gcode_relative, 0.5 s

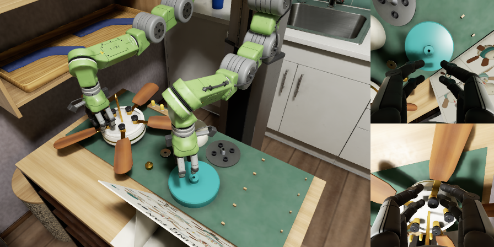R 648 -4 110, 0 0 -100, 14 -99 0, 32, tips 19 -24 146, 18 24 147, -18 24 146, -18 -24 146. L 534 349 140, 0 0 -100, 40 92 0, 31, tips 19 23 146, 18 -23 147, -18 -24 147, -18 23 146. Base. Camera 812 760 786, -41 -59 -69, -81 59 -3

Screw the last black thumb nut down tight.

T1 G91 G1 X-5.8 Y9.7 Z-0.2 A0.1 B0.0 C37.0 S18.0
T1 M100 (thumb) 0.0 7.4 -0.4
T1 M100 (index) 0.0 -7.5 -0.1
T1 M100 (middle) 0.0 -7.0 0.1
T1 M100 (ring) 0.0 6.7 0.2
T2 G91 G1 X0.0 Y0.0 Z0.0 A0.0 B0.0 C0.0 S31.3
